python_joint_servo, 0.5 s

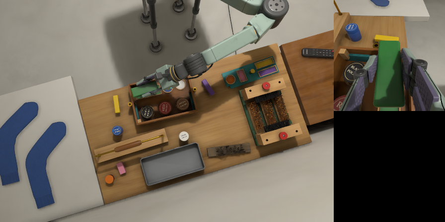R joints -44 95 83 123 67 39 19, 599 -329 909, -3 -83 -56, -100 4 -1, 39. Torso joints 570. Base. Camera 817 -311 1923, -10 4 -99, 34 94 0
arm.servo_j([-0.762, 1.660, 1.450, 2.153, 1.161, 0.676, 0.337])
arm.gripper.move(0.039)
torso.move(0.570)
base.move(0.000, 0.000, 0.000)

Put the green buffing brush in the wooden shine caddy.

arm.servo_j([-0.766, 1.590, 1.428, 2.121, 1.099, 0.771, 0.472])
arm.gripper.move(0.031)
